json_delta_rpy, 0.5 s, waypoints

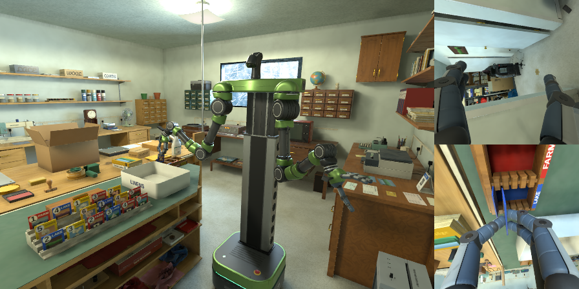R 203 -713 121, 33 8 -94, -6 100 7, 0, tips 0 -9 145, 12 7 146, -12 7 147. L 369 636 196, 55 78 -31, -18 -25 -95, 126, tips 0 75 145, 12 -74 147, -12 -74 147. Base. Camera 1389 649 587, -80 -56 -22, -57 82 1

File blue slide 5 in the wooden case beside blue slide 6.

{"right": {"position": {"x": -0.2, "y": 0.6, "z": -16.7}, "rotation": {"roll": -0.7, "pitch": 3.4, "yaw": -0.1}, "thumb": {"thumb_x": 0.0, "thumb_y": 8.9, "thumb_z": -4.2}, "index": {"index_x": 0.0, "index_y": -6.5, "index_z": -2.9}, "middle": {"middle_x": 0.0, "middle_y": -7.9, "middle_z": -3.7}}, "left": {"position": {"x": 0.2, "y": 0.0, "z": -0.1}, "rotation": {"roll": 0.0, "pitch": -0.1, "yaw": 0.0}}}
